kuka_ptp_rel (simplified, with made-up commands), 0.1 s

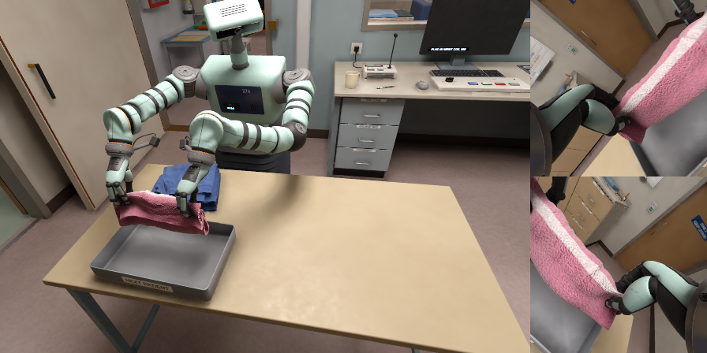R joints 89 39 -43 72 76 -93 65, 718 -126 176, 9 1 -100, 99 10 9, 7, tips 13 24 105, 18 43 106, 4 45 106. L joints 88 25 -32 66 65 -99 65, 718 59 175, 9 -1 -100, -99 12 -9, 6, tips 16 -32 103, 18 -51 105, 6 -50 105. Torso joints 158. Base. Camera 1165 378 653, -77 -22 -60, -24 97 -5

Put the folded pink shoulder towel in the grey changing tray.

R: PTP_REL {A1 0.54, A2 -1.34, A3 -0.28, A4 -3.23, A5 -2.00, A6 2.74, A7 -2.28}
R: GRIP(0.0)
R: SET_middle({middle_x 0.8, middle_y -1.7, middle_z -0.7})
L: PTP_REL {A1 0.68, A2 -0.59, A3 -0.39, A4 -3.10, A5 -1.78, A6 3.75, A7 -2.39}
L: GRIP(0.0)
